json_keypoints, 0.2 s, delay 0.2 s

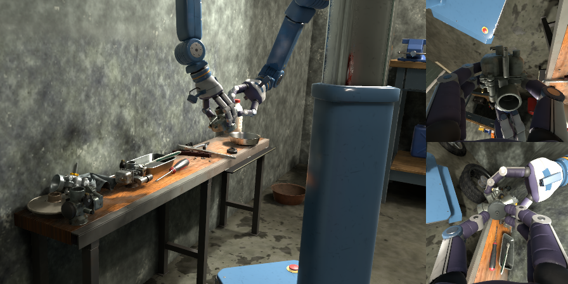R 418 65 253, -53 74 -41, 31 62 72, 25, tips 0 -21 145, 12 21 147, -12 21 147. L 366 121 220, -4 -49 -87, 91 34 -24, 52, tips 0 43 145, 12 -28 147, -12 -24 146. Camera -862 554 460, 93 -30 -23, -30 -95 5
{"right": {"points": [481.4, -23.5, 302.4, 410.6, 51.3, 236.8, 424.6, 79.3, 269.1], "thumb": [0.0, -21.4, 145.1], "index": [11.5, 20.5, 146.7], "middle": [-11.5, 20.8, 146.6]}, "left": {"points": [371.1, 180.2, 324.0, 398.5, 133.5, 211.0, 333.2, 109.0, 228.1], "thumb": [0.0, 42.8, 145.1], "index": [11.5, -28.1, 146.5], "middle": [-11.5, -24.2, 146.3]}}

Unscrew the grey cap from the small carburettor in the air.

{"right": {"points": [481.8, -23.4, 302.7, 398.7, 51.6, 254.0, 435.9, 77.8, 252.2], "thumb": [0.0, -21.7, 145.2], "index": [11.5, 20.3, 146.4], "middle": [-11.5, 20.3, 147.0]}, "left": {"points": [371.1, 180.4, 325.1, 392.0, 131.2, 213.9, 340.0, 111.7, 227.4], "thumb": [0.0, 13.1, 138.2], "index": [11.5, -3.4, 138.2], "middle": [-11.5, -3.8, 139.6]}}
